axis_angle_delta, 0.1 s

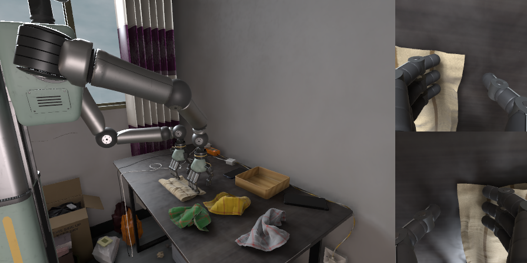R 572 -32 759, 0 0 -100, -99 -14 0, 56, tips 0 -38 145, 23 36 146, 0 36 147, -23 36 146. L 548 150 758, 0 -1 -100, 99 15 0, 56, tips 0 38 145, 23 -36 146, 0 -36 146, -23 -36 146. Base. Camera 146 -873 1255, 43 87 -23, 89 -45 -4

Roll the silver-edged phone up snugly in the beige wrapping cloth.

right position: 0.1 0.0 0.0; gripper: 5.6; thumb: 0.0 0.0 0.0; index: 0.0 0.0 0.0; middle: 0.0 0.0 0.0; ring: 0.0 0.0 0.0
left position: 0.0 0.0 0.0; gripper: 5.6; thumb: 0.0 -0.1 0.0; index: 0.0 0.0 0.0; middle: 0.0 0.0 0.0; ring: 0.0 0.0 0.0
base: 0.0 0.0 0.0
